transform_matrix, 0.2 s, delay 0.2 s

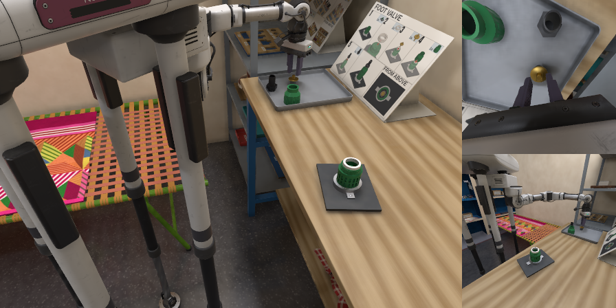R 829 88 65, 1 -1 -100, 0 100 -1, 29. Base. Camera -198 -593 621, 55 56 -62, 69 -72 -4
matrix: -1.000 0.000 0.009 0.829 0.000 1.000 -0.008 0.088 -0.009 -0.008 -1.000 0.065; gripper: 0.029
base: 0.000 0.000 0.000

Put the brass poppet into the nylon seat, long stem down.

matrix: -1.000 0.000 0.010 0.829 0.000 1.000 -0.008 0.088 -0.010 -0.008 -1.000 0.050
